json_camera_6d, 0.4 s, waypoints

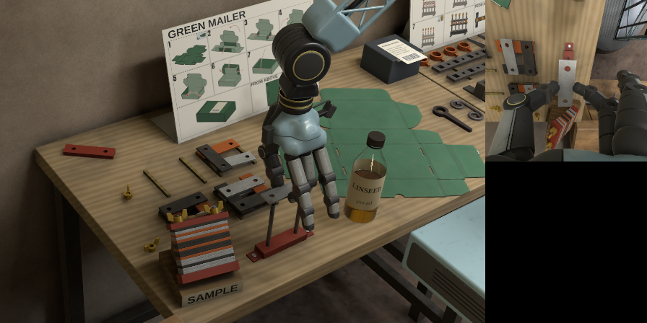R 81 47 1435, -6 81 58, 60 49 -63, 23, tips 0 -24 175, 30 99 175, 0 22 177, -30 99 175. Base. Camera 1030, 8 -80 -60
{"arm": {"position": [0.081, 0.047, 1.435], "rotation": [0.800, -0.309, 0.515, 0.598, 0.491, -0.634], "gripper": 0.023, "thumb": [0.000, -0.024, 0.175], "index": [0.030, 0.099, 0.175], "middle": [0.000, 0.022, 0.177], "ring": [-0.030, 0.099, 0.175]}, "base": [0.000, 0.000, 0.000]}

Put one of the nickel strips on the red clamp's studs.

{"arm": {"position": [0.084, 0.061, 1.433], "rotation": [0.800, -0.313, 0.511, 0.597, 0.493, -0.633], "gripper": 0.008, "thumb": [0.000, 0.002, 0.163], "index": [0.030, 0.099, 0.175], "middle": [0.000, -0.018, 0.156], "ring": [-0.030, 0.099, 0.175]}, "base": [0.000, 0.000, 0.000]}
